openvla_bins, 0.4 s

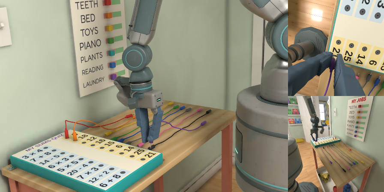R 11 126 1136, 12 96 24, -77 -7 64, 10. Base. Camera 535, -5 -96 -29

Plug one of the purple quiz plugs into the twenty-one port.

119 134 117 159 132 114 0 128 128 128
